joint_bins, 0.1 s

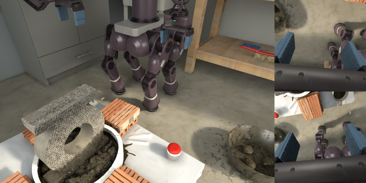R joints 103 22 -51 104 57 -115 88, 621 103 568, 0 0 -100, 0 -100 0, 94. L joints -57 92 49 142 49 -46 60, 382 424 486, 0 0 -100, 1 -100 0, 94. Torso joints 8. Camera 1028 761 748, -63 -52 -58, -64 77 0

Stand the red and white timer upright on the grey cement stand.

128 128 128 128 128 128 128 255 132 126 125 125 132 129 126 255 128
